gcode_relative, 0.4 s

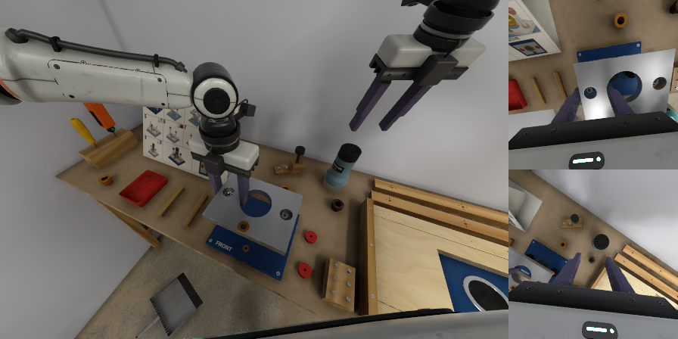R 465 -310 299, 21 -2 -98, -9 -100 0, 60. L 405 25 154, 1 1 -100, -50 -86 -1, 61. Base. Head -6 47. Camera 150 -8 513, 68 -7 -73, -10 -99 0

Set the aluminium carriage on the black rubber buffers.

T2 G91 G1 X0.0 Y-0.3 Z-28.7 A0.0 B0.0 C0.0 S50.9
